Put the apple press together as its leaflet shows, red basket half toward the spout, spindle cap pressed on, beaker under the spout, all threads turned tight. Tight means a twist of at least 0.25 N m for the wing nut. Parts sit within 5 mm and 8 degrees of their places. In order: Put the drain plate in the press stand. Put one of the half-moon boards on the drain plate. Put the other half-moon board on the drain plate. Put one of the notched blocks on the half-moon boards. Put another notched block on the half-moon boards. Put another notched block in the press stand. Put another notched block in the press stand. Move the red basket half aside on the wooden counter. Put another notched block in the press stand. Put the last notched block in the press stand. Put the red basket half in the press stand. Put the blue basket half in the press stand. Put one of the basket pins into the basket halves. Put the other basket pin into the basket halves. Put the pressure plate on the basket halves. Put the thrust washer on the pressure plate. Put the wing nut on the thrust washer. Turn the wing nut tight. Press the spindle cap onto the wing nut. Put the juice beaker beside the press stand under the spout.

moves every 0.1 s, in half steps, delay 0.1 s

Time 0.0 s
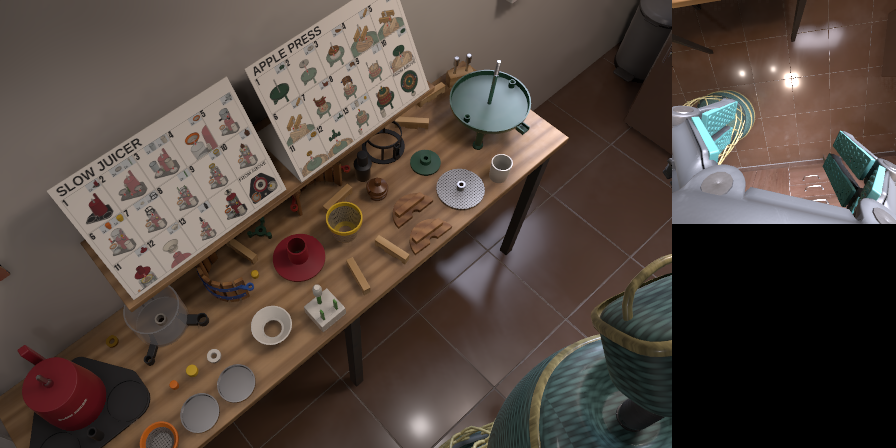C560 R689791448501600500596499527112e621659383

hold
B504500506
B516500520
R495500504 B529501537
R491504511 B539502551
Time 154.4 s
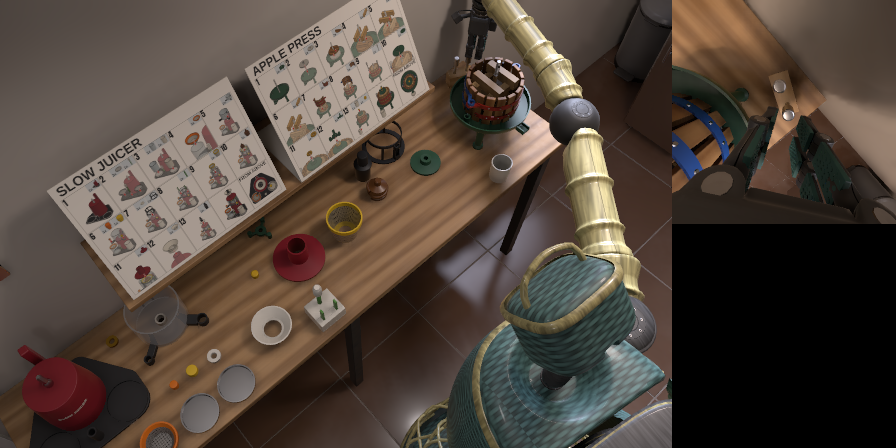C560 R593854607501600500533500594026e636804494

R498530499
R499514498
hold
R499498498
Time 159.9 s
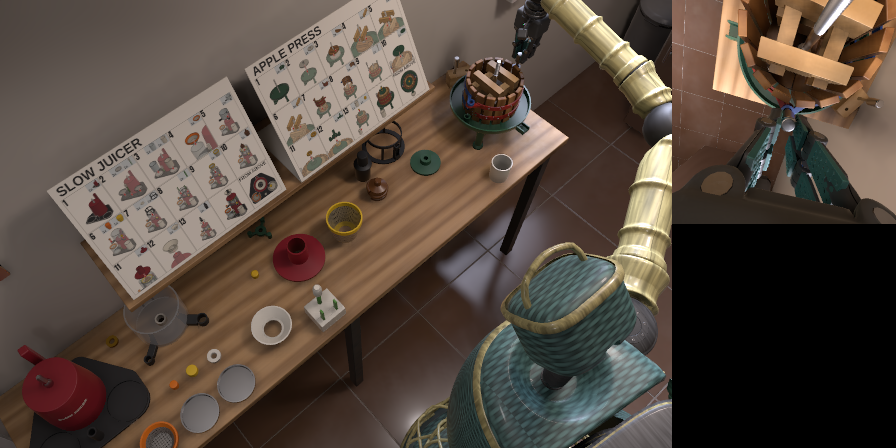C560 R622832583501600500435501576016e686796482

R499518498
R499514498
hold
hold
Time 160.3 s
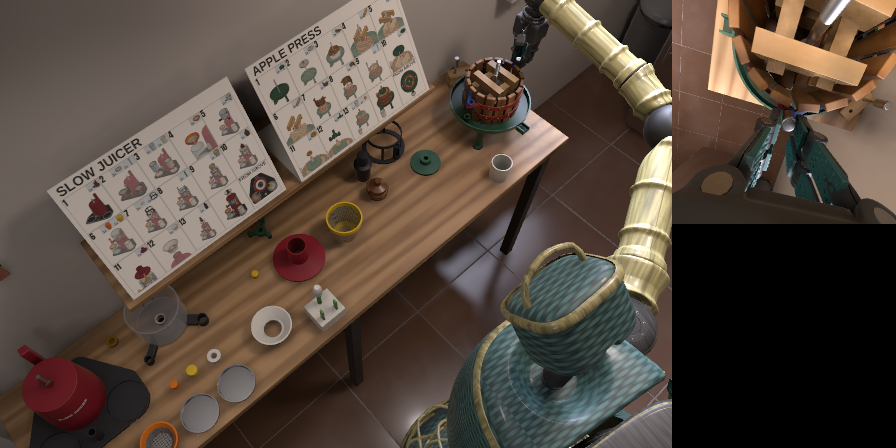C560 R622836583501600500435501576016e686797482

R498498499
hold
R499498498500500500510
hold
hold
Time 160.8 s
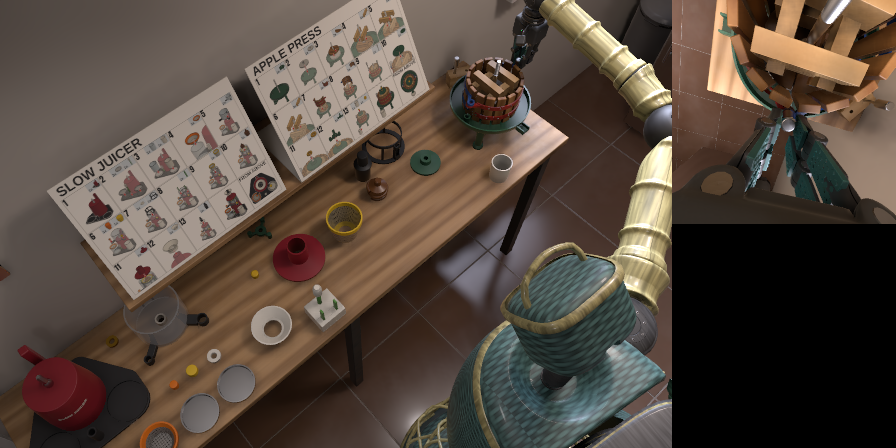C560 R622836583501600500435501576027e686797482

hold
R498496499
R498476499
R498456499500502500500
R490448503500510500500e483484505
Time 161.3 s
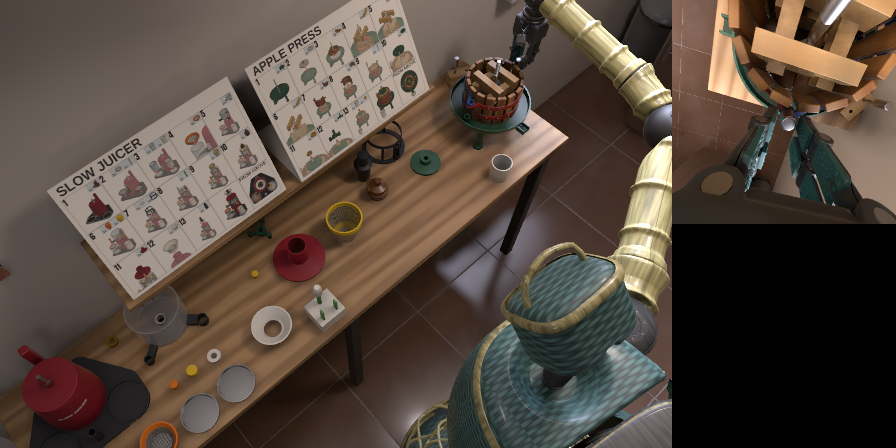C560 R622833583501600500435501576027e686795482

R481450507500520500500e470486512
R467468515499534498500e457488516
R456482520499548498525
R450488522500554500500
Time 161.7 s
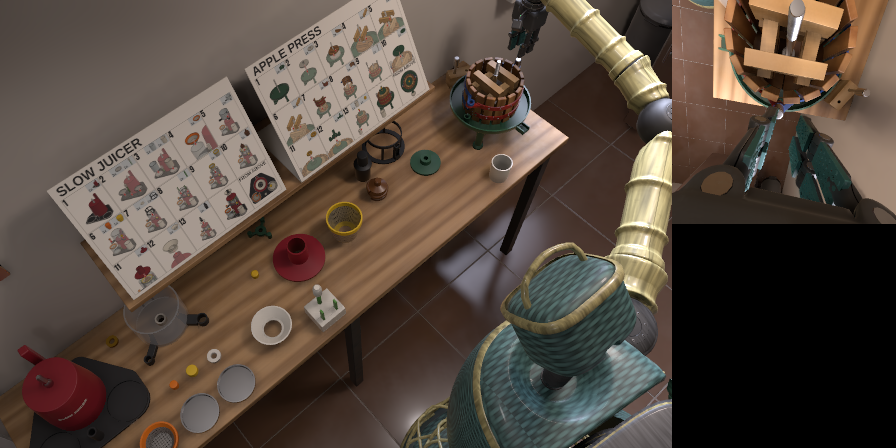C560 R616825586501600499456501590027e677792485

R450486522500554500500
R452486521500554500500
R451486524502556499500e438494517
R451488524501556498500
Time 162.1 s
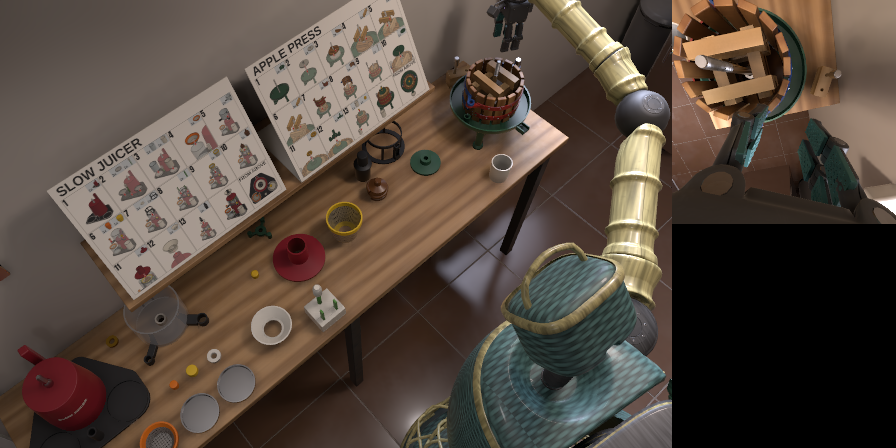C560 R606822591500600499492501600052e663789489

R452494521499554498500
R450504522500554500500
R451520524502554499500
R452540523502554499500e441522512
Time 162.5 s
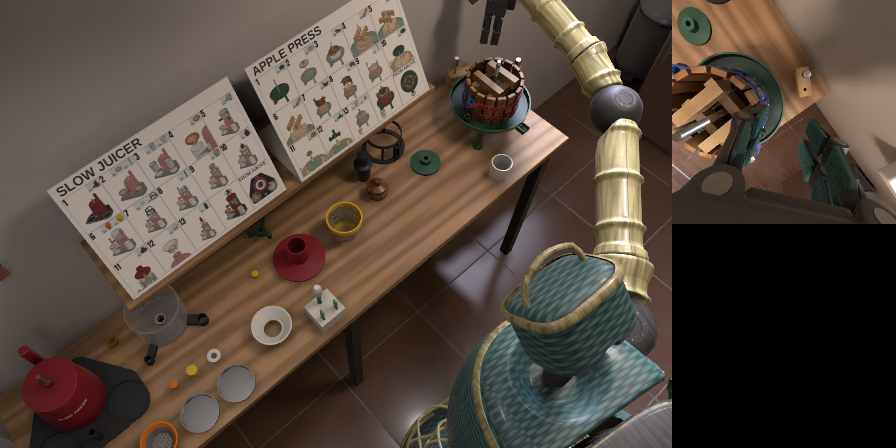C560 R594823597500600499538501592052e648788492

R452556523502554499500
R456570520502550499500
R459574517500542500500
R470560512500530500500
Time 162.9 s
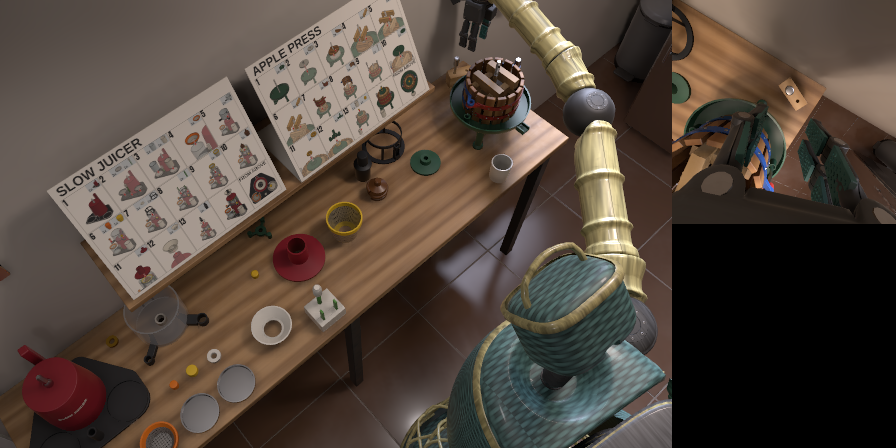C560 R586836601500600499567501574052e635795493

R481540507502520499500
R492518502502510499500
hold
hold
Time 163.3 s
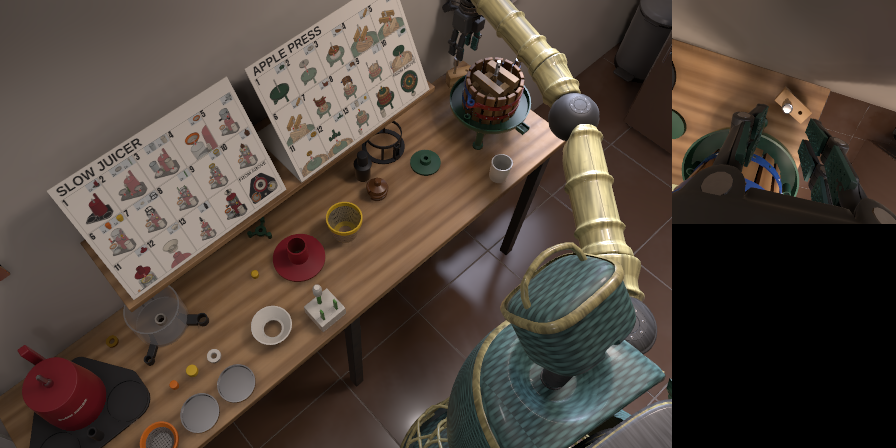C560 R582843603500600499576501565052e632797494

hold
R499520498502500499475
R498542499
R496556499e509534502
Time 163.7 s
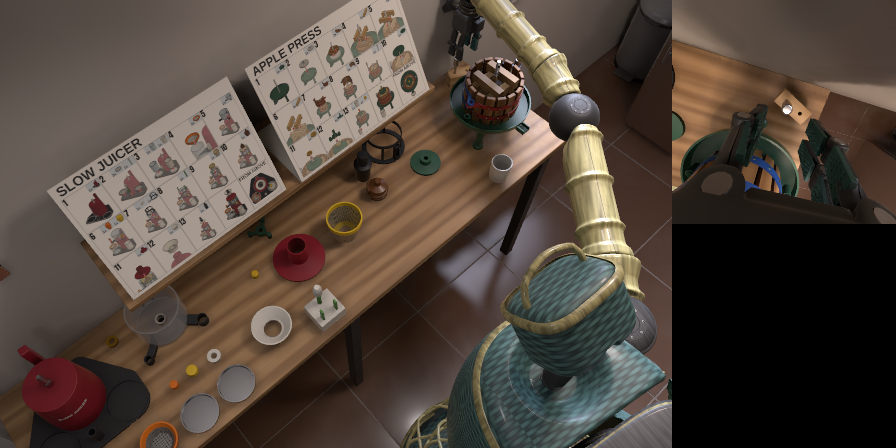C560 R582848603501600500576500565037e634799494

R496554499
R498544499
R499528498502500499500
R499514498
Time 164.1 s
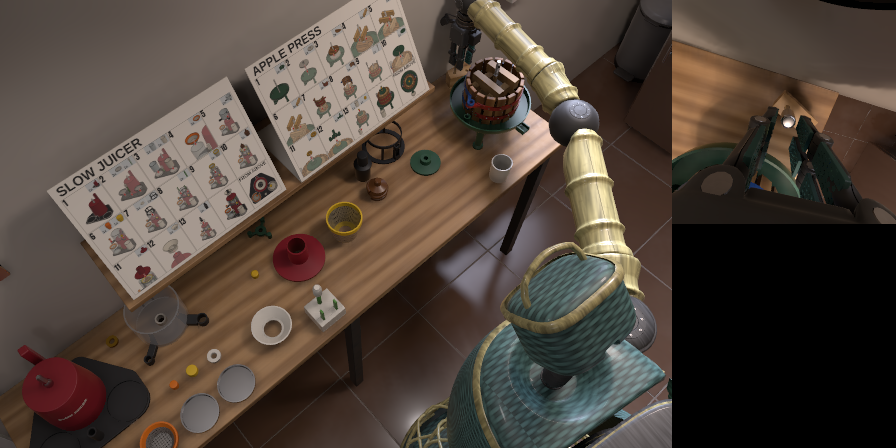C560 R582857603501600500576500565027e635804494

hold
hold
R499498498500500500473
hold
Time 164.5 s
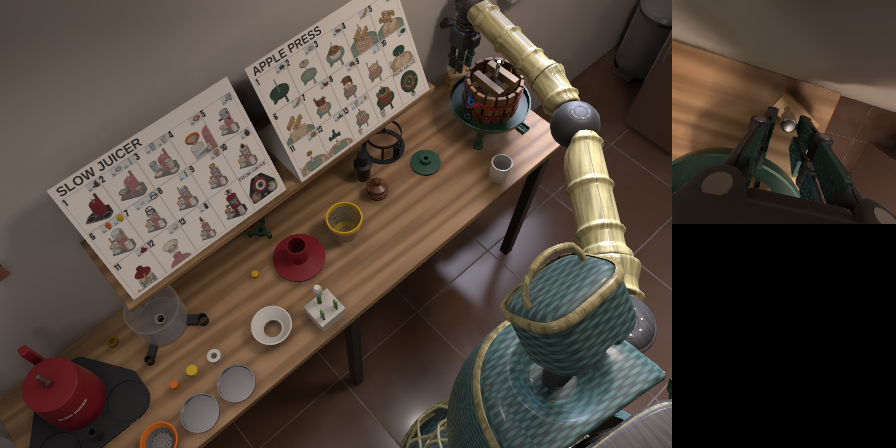C560 R582859603501600500576499565027e635805494

hold
hold
hold
hold
R498476501
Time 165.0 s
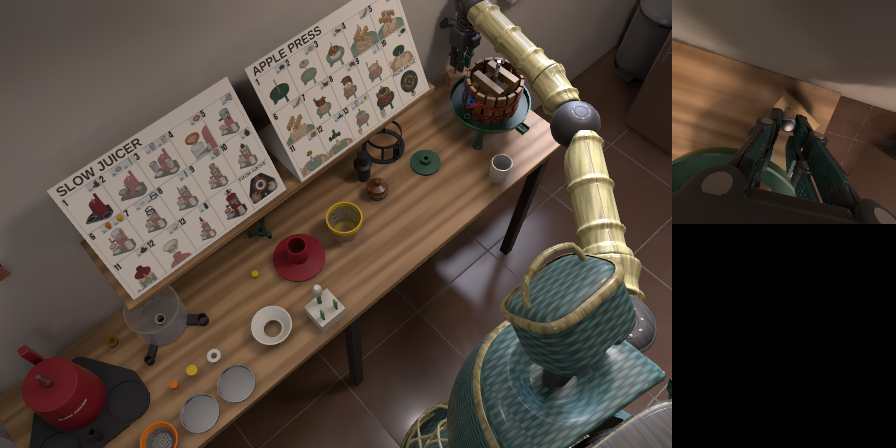C560 R582859603501600500576499565016e635805494

R498454501
R497438497
R496434493499502498500
R488438480499518498500e508474498
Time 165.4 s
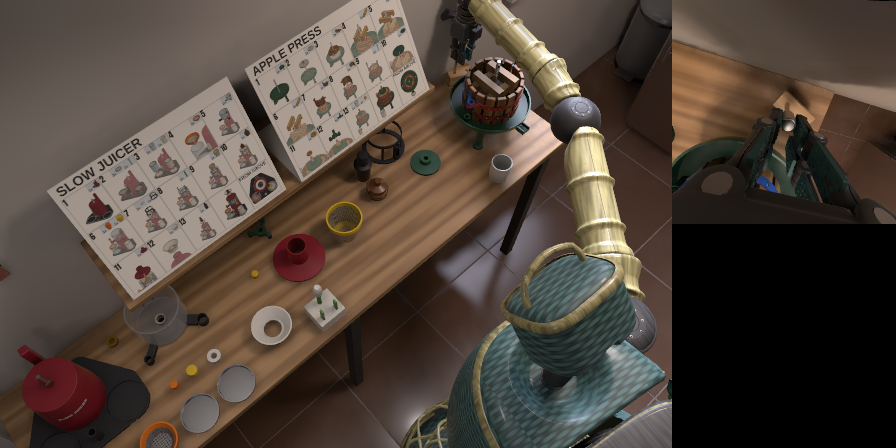C560 R582847602501600500577499564016e634798494

R480446464500534500500e533484499
R475450453500546500500
R471452448498552501500
R468454443498552501500
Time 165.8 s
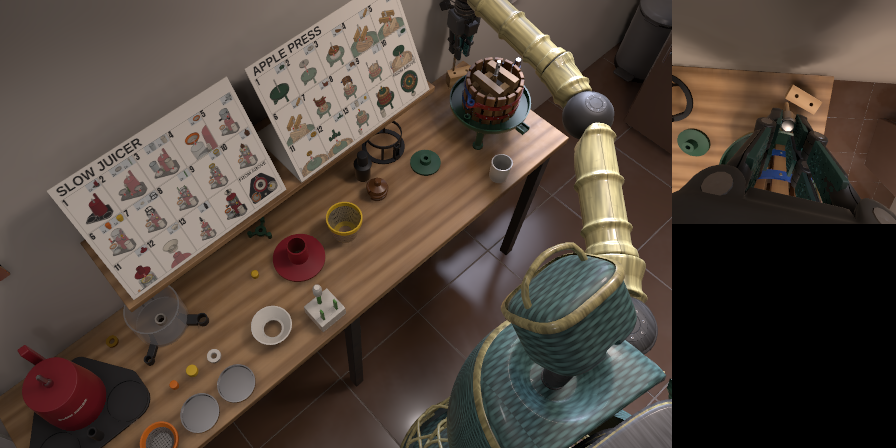C560 R576835592502600500595498532016e642794493

R468454443498552501500e531484493
R470454444498554501500e522486496
R468454444498554501500e519484495
R468454444499554502500e519480495
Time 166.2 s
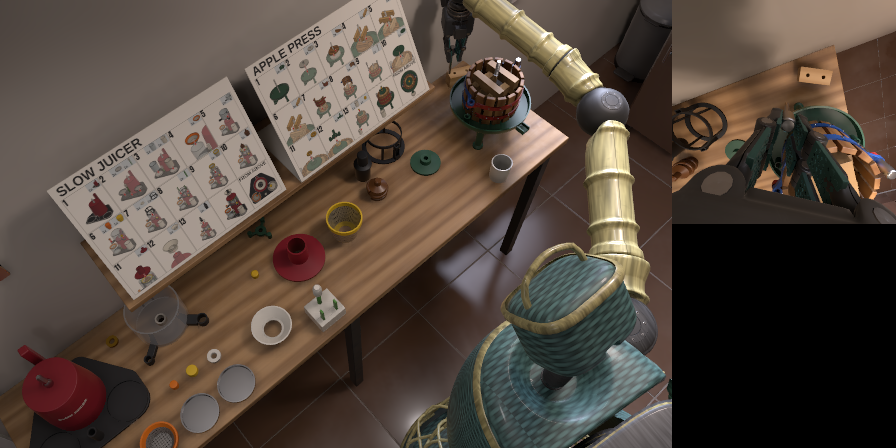C560 R570827581501600500600499497016e648790492

R473454441498554501500e517482495
R484456436498554501500e528486495
R496460431498554501500e544474488
R514466424496554501500e561466481
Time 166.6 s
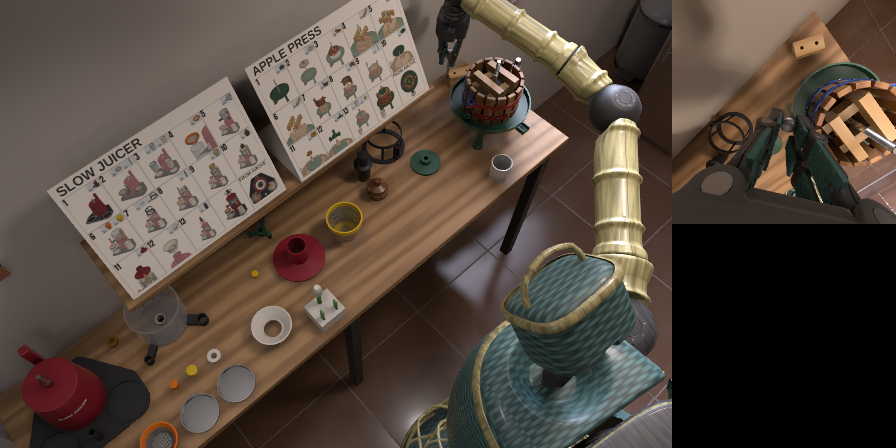C560 R566818568501600500590499457016e655786490

R529468417496552501500e575476477
R542476418498546501500e584492475
R548484427498538501500e579498476
R541490445496526501500e559504482
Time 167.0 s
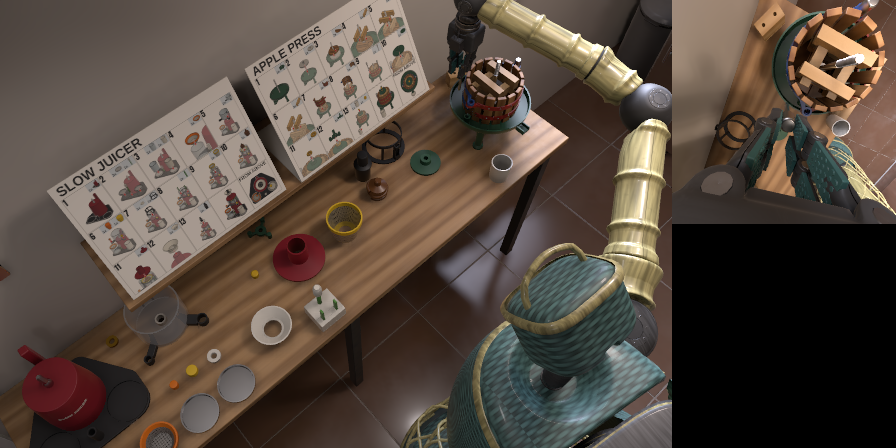C560 R575813551500600500571500429016e673782485

R527494463496516501500
R514498482498508499500
hold
R499498498
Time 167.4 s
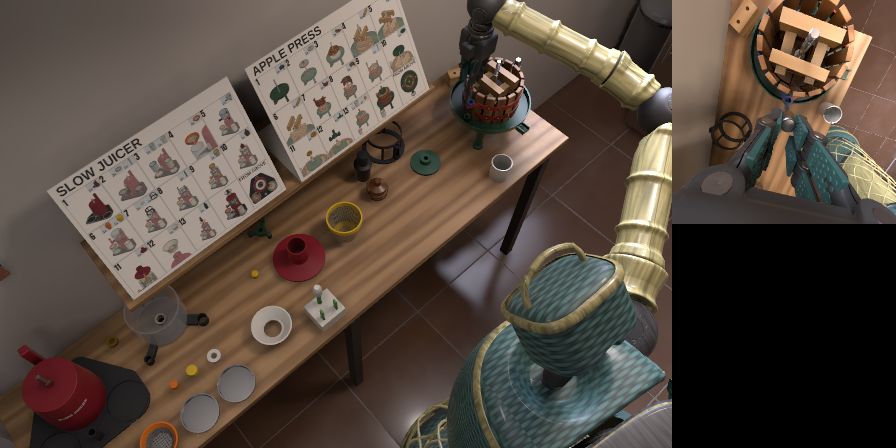C560 R579812546500600499565499424016e678783483

hold
hold
R500502500
R502508499
R502510499502502499500
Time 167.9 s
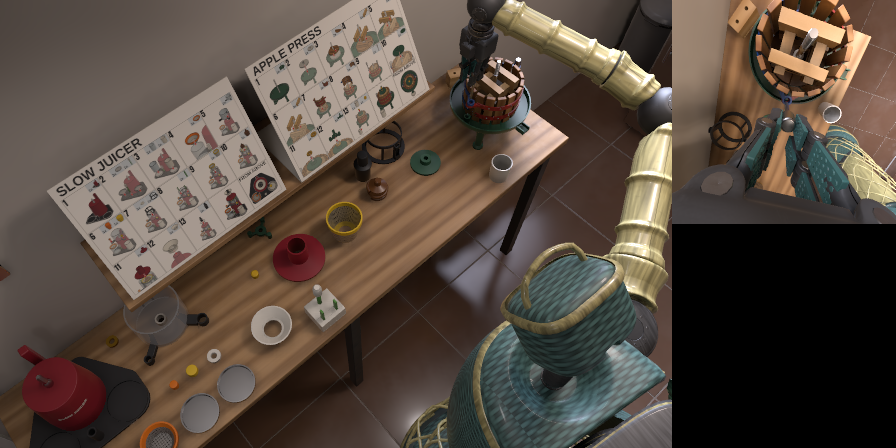C560 R579812546500600499565499424016e678783483

R501508498
R499506498
R499508498
R499508498
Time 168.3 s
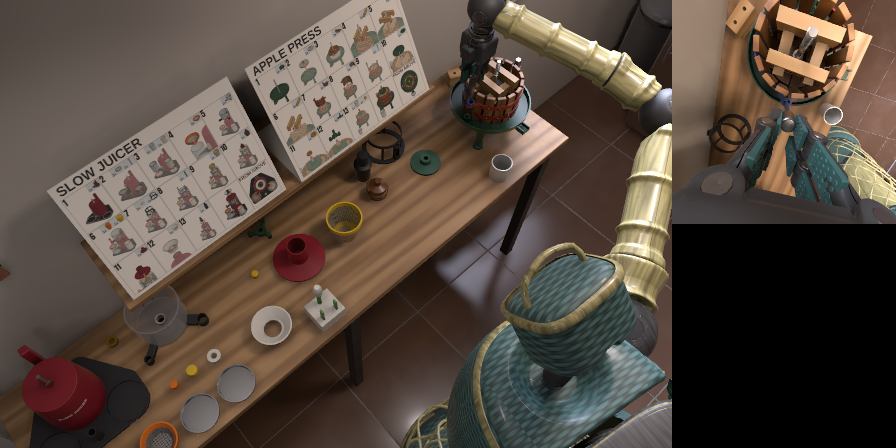C560 R579815546501600500565499424016e679784483

R499508498
R499508498
R498508499
R498508499
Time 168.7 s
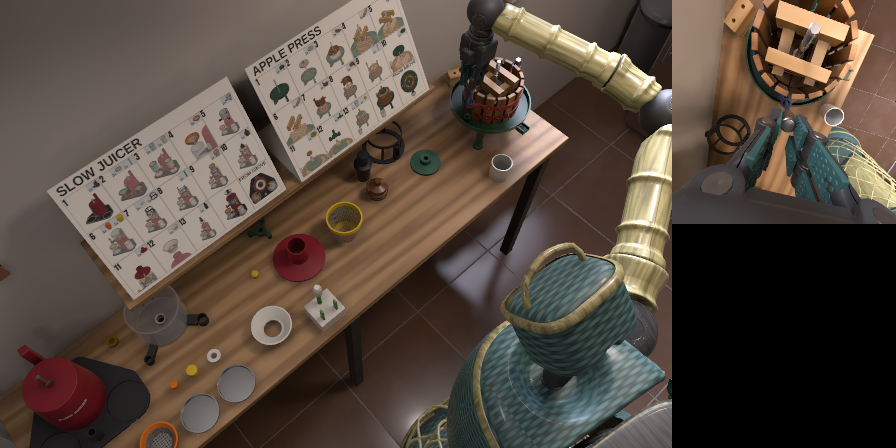C560 R579817546501600500565499424016e679784483

R499508498
hold
R500500500
hold
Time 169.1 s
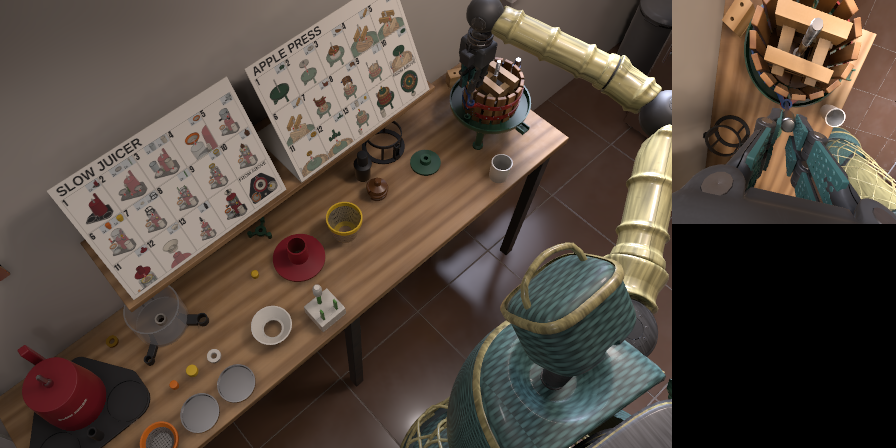C560 R579818546501600500565499424016e680785483

hold
R498516499
R498536499e503522503
R500546500
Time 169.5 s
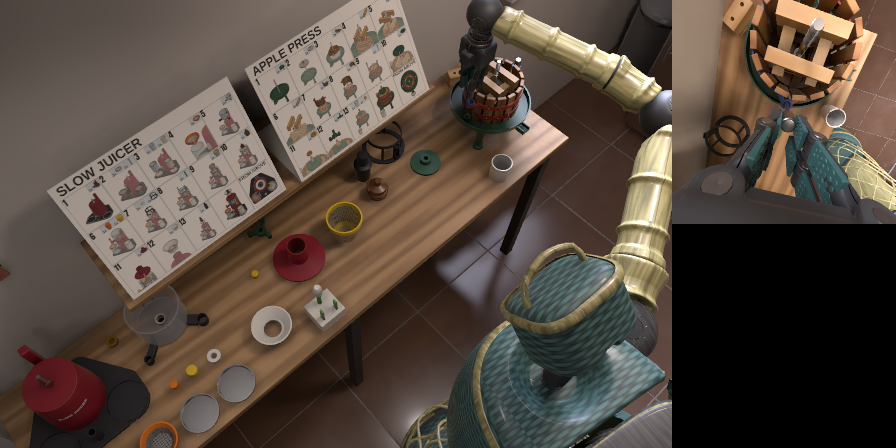C560 R579821546501600500565499424016e680787483

R500546500
R499538498
R499532498
R498528501
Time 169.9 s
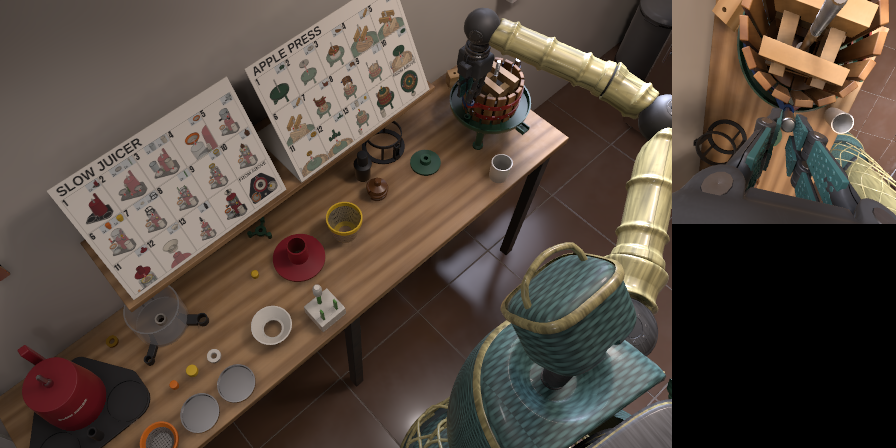C560 R579831546501600499565499424016e681790483

R500524500
R499518498
R499514498
hold
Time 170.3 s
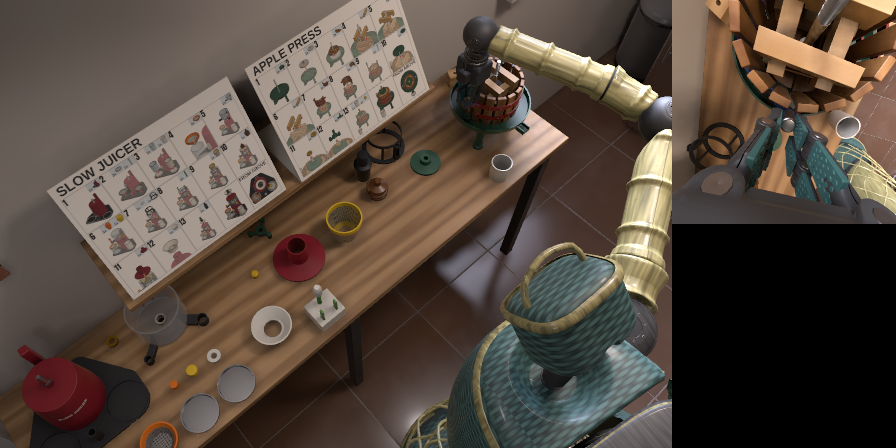C560 R579836546500600500565500424016e682791483

hold
hold
R499500498500498500510
hold
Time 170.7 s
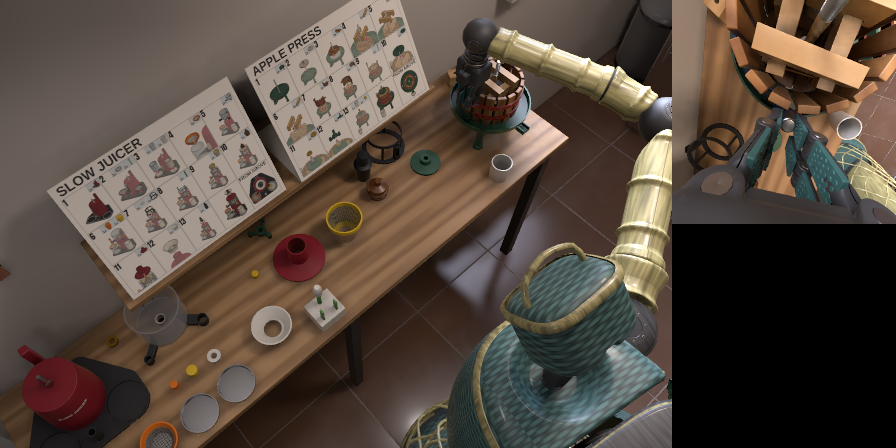C560 R579837546500600500565500424017e682791483

hold
hold
R498488499e500502500
R499466498e496496501
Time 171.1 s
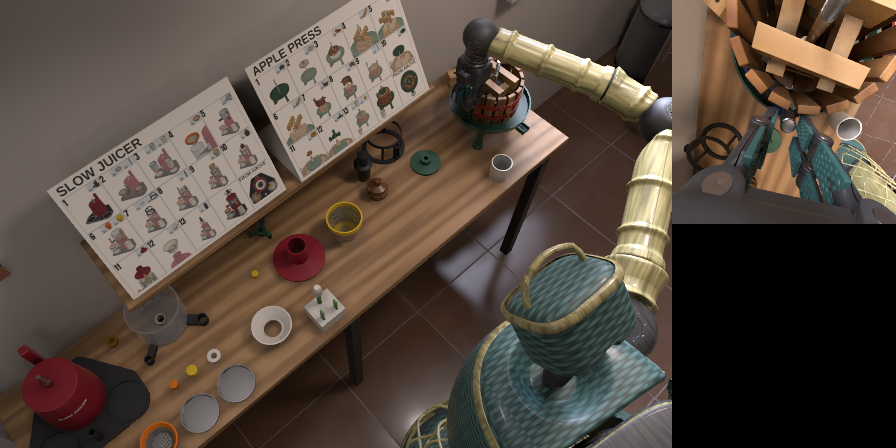C560 R579837546500600500565499424027e682791483

R496452495502496499500
R494452485503488497500
R487464468505476495500
R479484452509462493500
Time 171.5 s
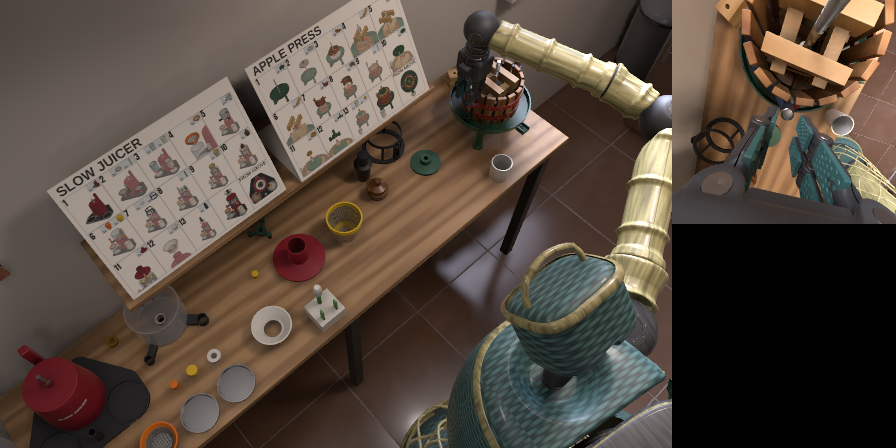C560 R578827543502600502572500431027e681788483

R476498442511452493535e502500499
R475502440511450493500e504502499
R475502440511450493500e507496496
R473502441513450494500e509496495
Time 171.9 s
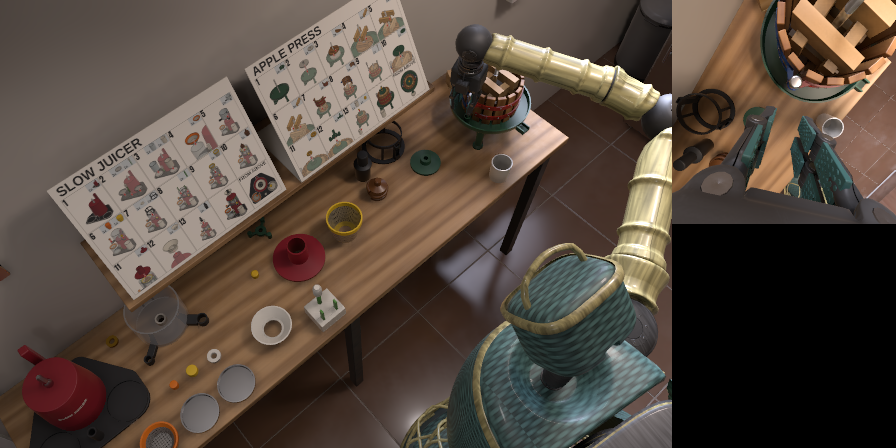C560 R573827532505599511591500458053e682787482

R473506445514448496500e506504498
R471514454512448497500
R472526466512450499500
R471536477513450501500
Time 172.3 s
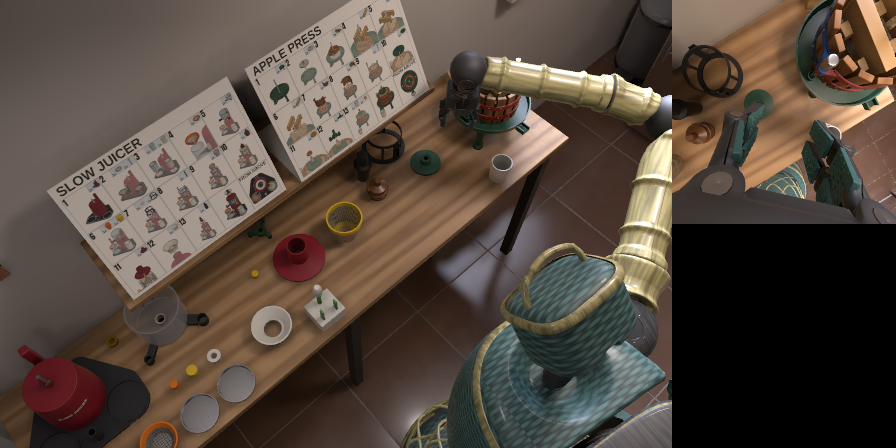C560 R567829521502598522600499496062e684788481

R470546490513450503500e508524500
R469556502514450505500e513536501
R470568512514450505500
R468578521514450506500
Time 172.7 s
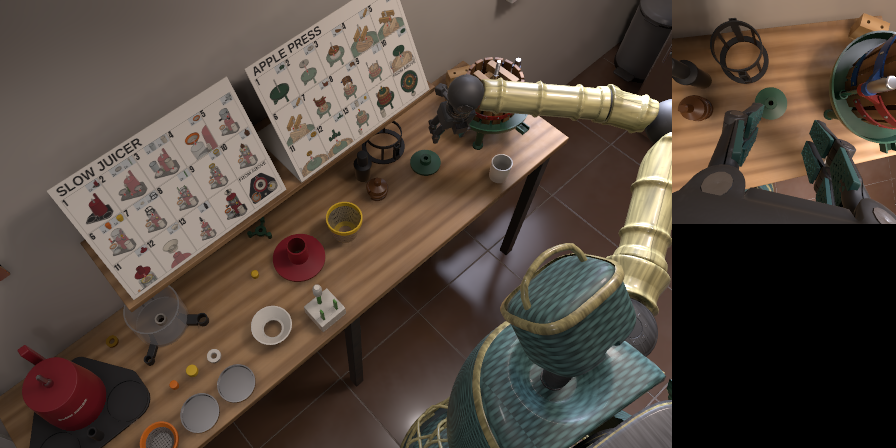C560 R561840520490595530594499534062e686794482

R468580525513452509500
R471576529511454509500e512544499
R476564525508462508500
R484546517506474507500
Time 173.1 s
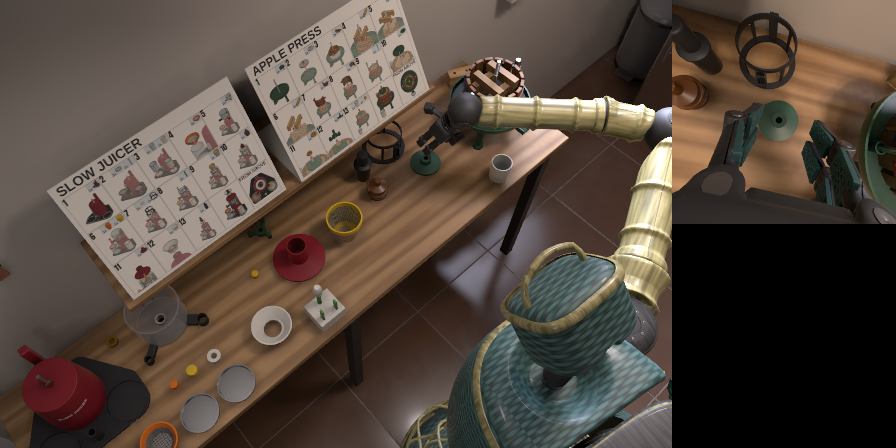C560 R553859526473591531574499567062e687801482

R490526509504484505500
hold
hold
R500500500
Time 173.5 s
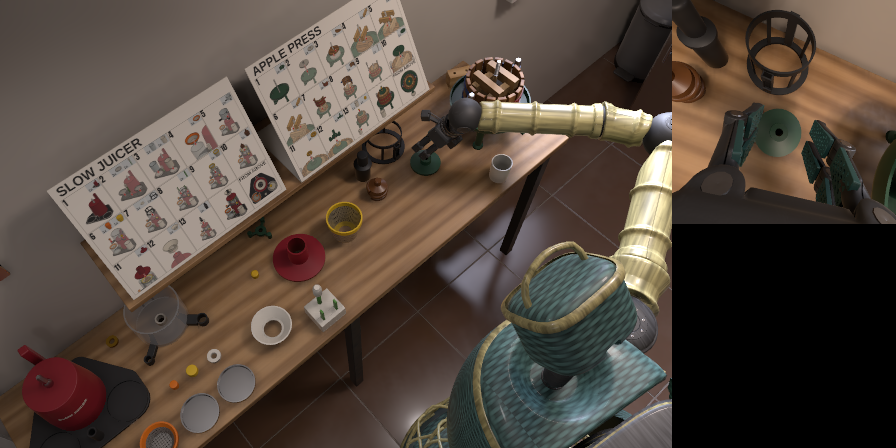C560 R552862527469590530569500572062e688803481

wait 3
R498500501
hold
hold
R499500498
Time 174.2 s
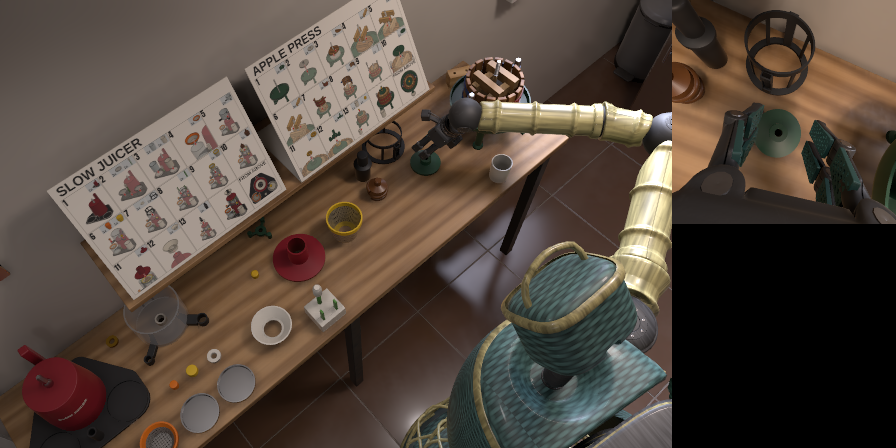C560 R552863527468590530569500572062e688803482

hold
R500504500500500500484
R494520502
R491540505499500498500
R489552505
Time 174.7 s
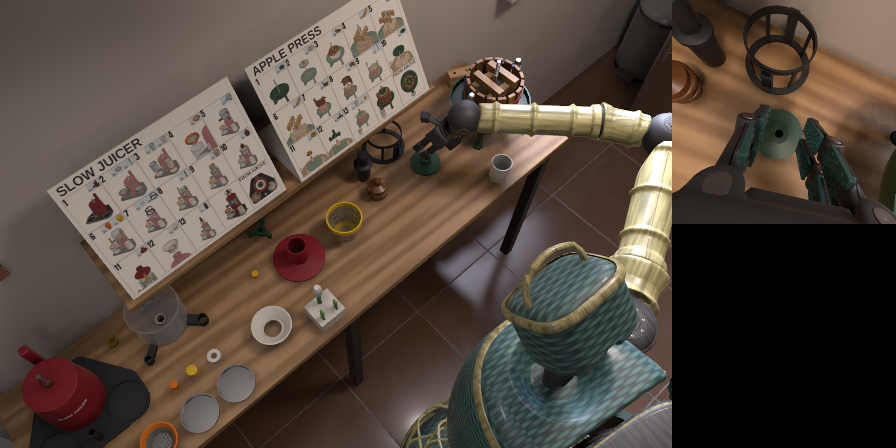C560 R551867528469590530569500572046e686804482

R491554505
R495544504e491522505
R498532501
R498516499
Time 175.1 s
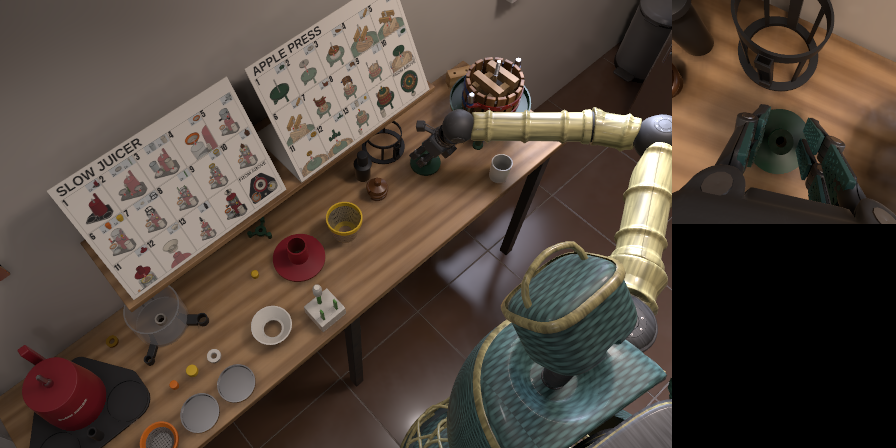C560 R550878528469590530569500572046e684808483

R499504498
hold
R500500500500500500470
hold
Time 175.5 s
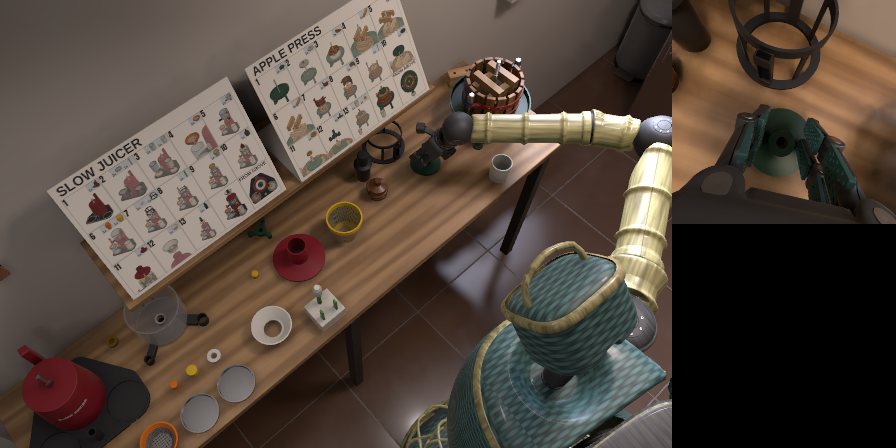C560 R550878529469590530569500572044e684808483

hold
hold
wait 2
R498480499
R499456498
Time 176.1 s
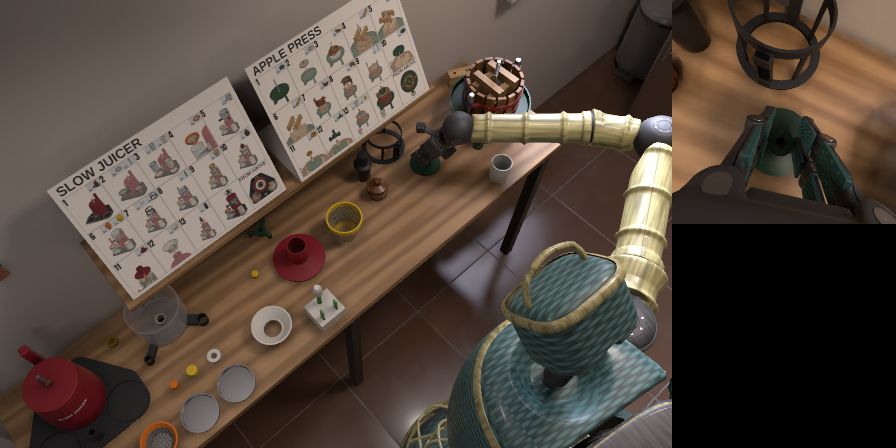C560 R550878528469590530569499572032e684808483

R509426502
R521408507e522472490
R530402512e525478487
R536400517
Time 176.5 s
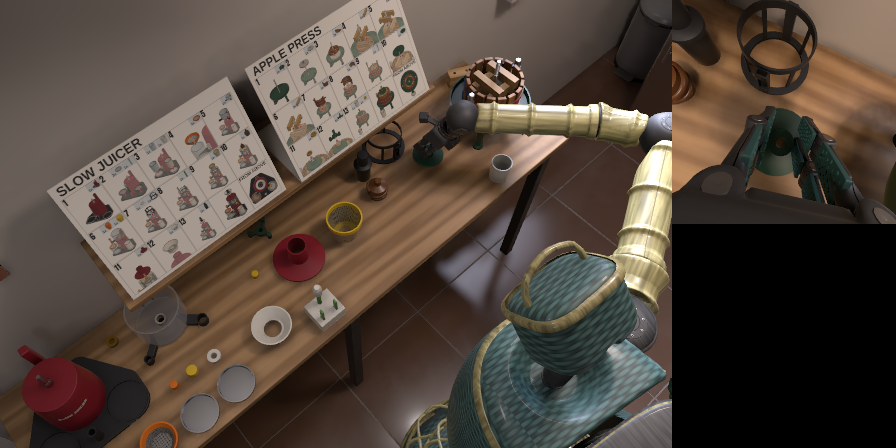C560 R553862530469590530569500572031e689802481

R538400519
R538394519
R540398518e521478486
R540398518
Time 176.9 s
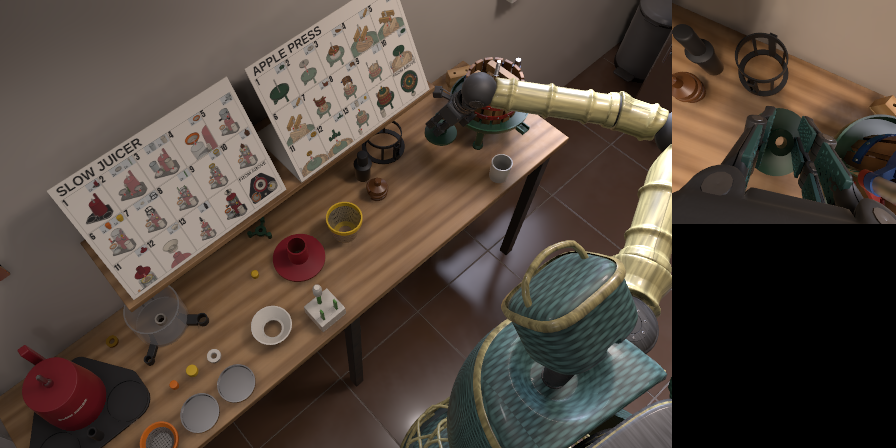C560 R562838534469590530569500572031e695796478

R540400518
R540398518
R541400520e513476488
R545404527e510484491
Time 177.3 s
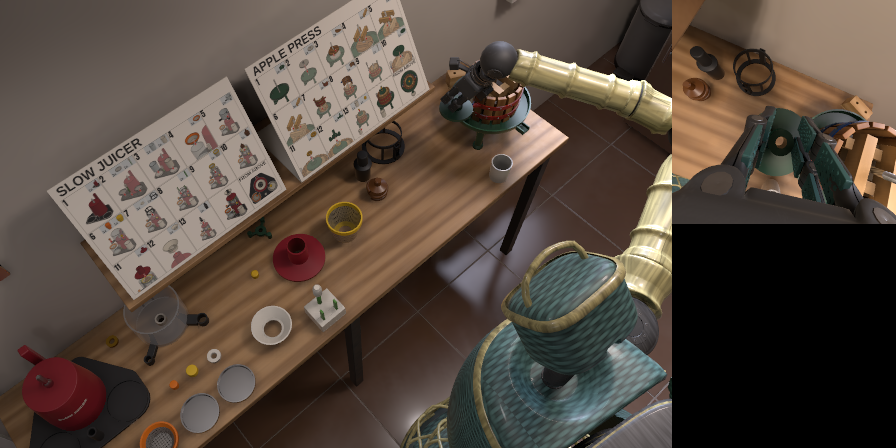C560 R570820538469590530569500572031e698790475

R555420541
R564436553
R569464564
R571488572502500499500e516510491
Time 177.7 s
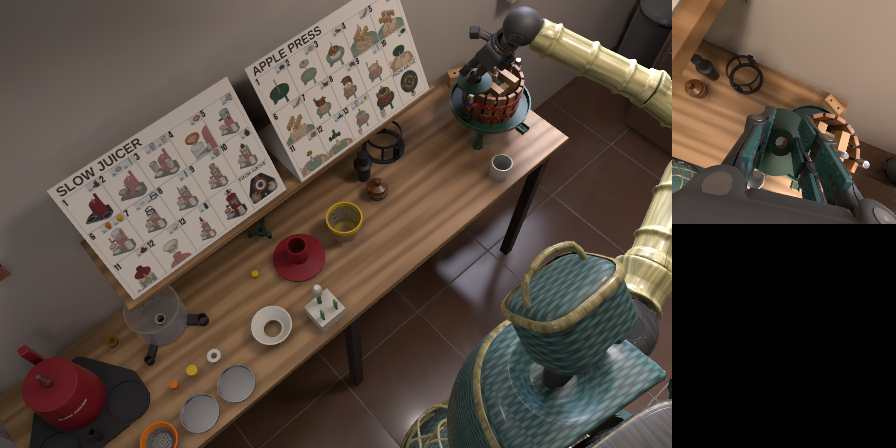C560 R583804548469590530569500572031e702788472

R565508571
R557518563
R542516547
R527508530
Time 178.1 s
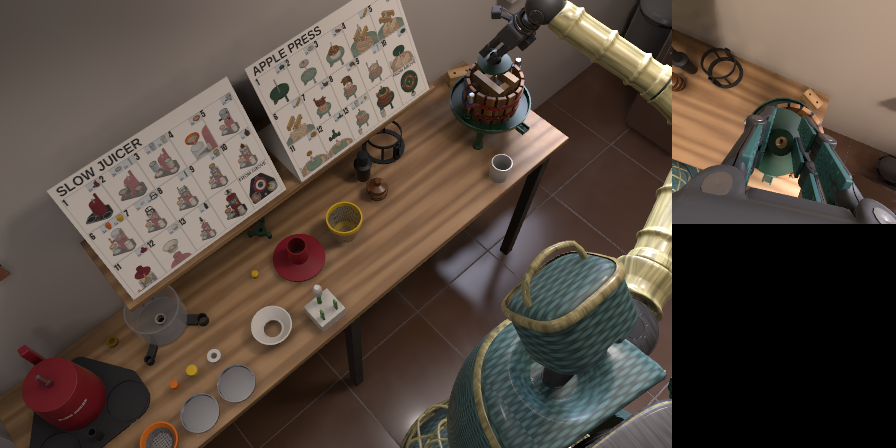C560 R597807563469590530569500572031e704790471

R512500513
hold
hold
hold
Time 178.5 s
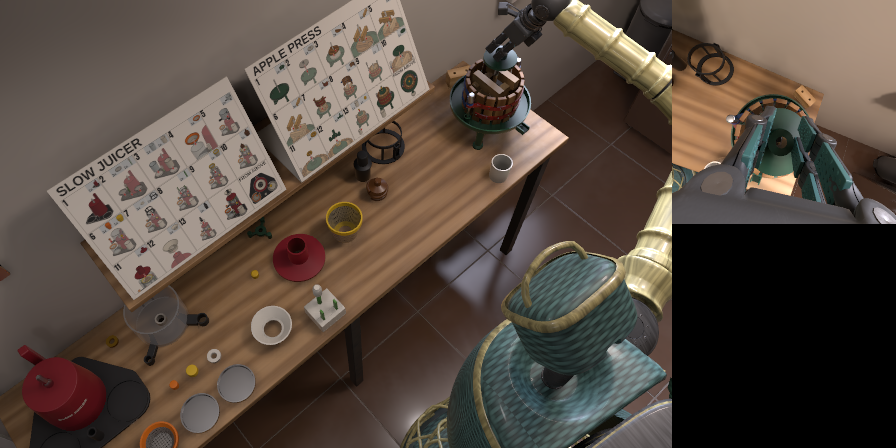C560 R599808566469590530569499572031e704791471

hold
R499494496
R498494494
hold
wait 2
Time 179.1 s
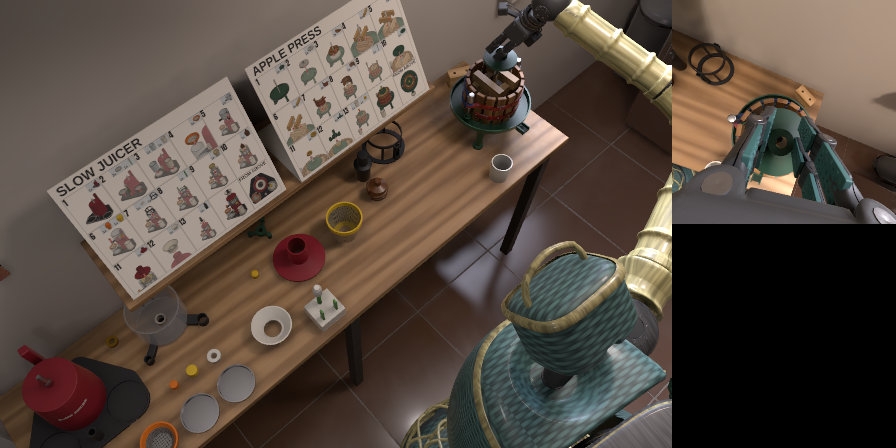C560 R599808566469590530569499572031e704791471

hold
R498498499502500499500
R498502499504502499500
R499504498504502499500
R499502498
R499504498502500499500
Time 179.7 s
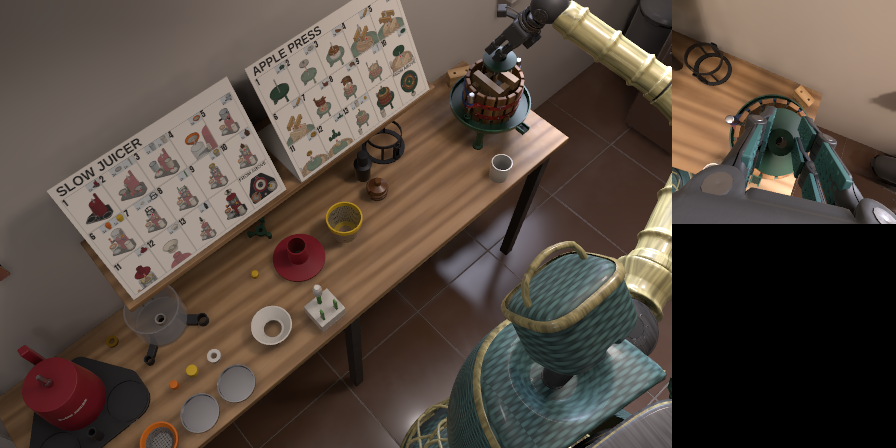C560 R599810566470590532570497572031e705791471

R497506497
R499506496502502499500
R499504496
R499504496
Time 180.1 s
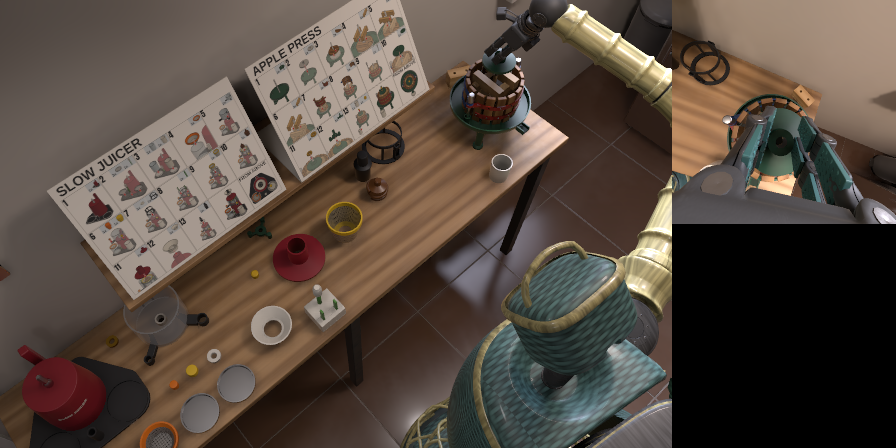C560 R599812566471589534570496571031e705792470

R499504498
hold
hold
hold
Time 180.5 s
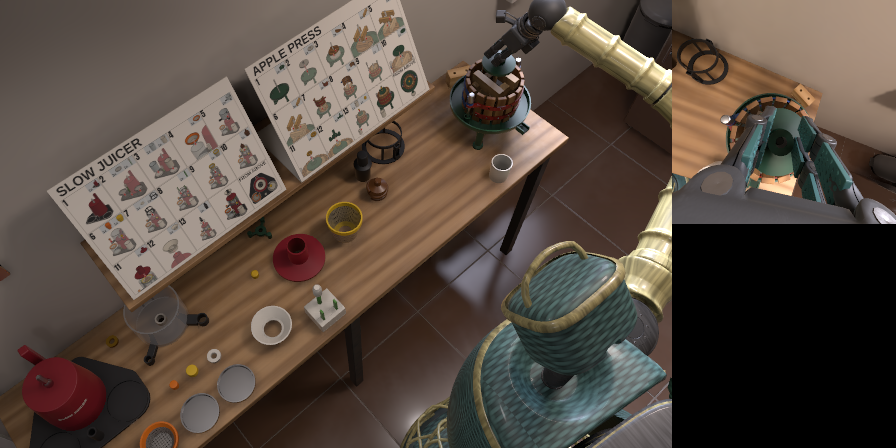C560 R599813566471589534570496571031e706792470

R499502498
R499514498
R499528498
R499536496
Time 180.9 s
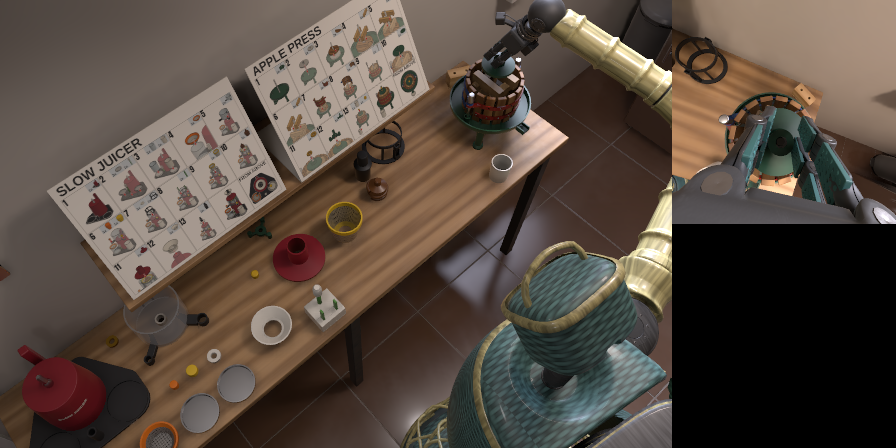C560 R599817566470589534570496571031e706793470

R499534496
R499524498
R499512496
R499502496
